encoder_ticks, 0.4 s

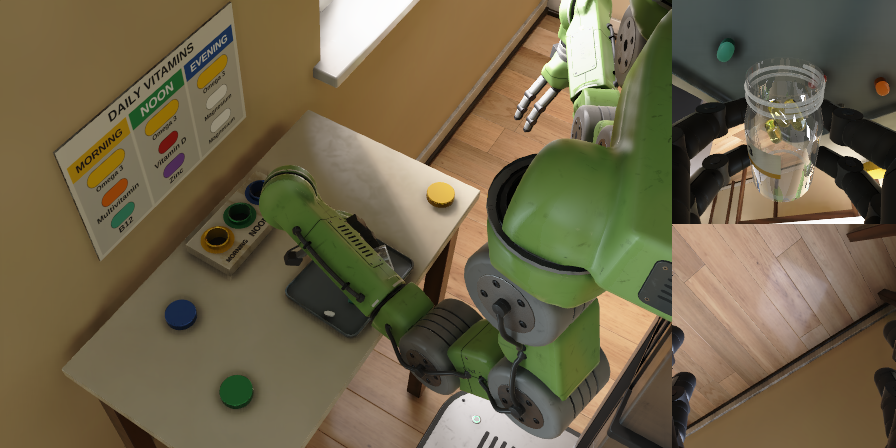R joints 62 -17 61 55 138 121 21, 269 -550 -8, 0 0 -100, 57 82 0, 126, tips 18 -74 147, 18 74 147, -18 74 147, -18 -74 147. L joints -13 -18 57 64 138 160 -91, 371 17 49, -35 -37 -86, 72 -69 0, 35, tips 18 25 146, 18 -26 146, -18 -28 146, -18 28 146. Torso joints 750. Base. Camera 17 667 1144, 33 -50 -80, -84 -54 0
2752,1853,2737,2668,3621,3430,2291,126,18,-74,147,18,74,147,-18,74,147,-18,-74,147,1900,1844,2701,2778,3624,3873,1010,35,18,25,146,18,-26,146,-18,-28,146,-18,28,146,750,0,0,2048

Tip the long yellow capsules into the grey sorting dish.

2752,1853,2738,2668,3621,3431,2291,126,18,-74,147,18,74,147,-18,74,147,-18,-74,147,1974,1896,2769,2543,3690,3929,896,20,18,16,144,18,-12,142,-18,-12,143,-18,12,143,750,0,0,2048
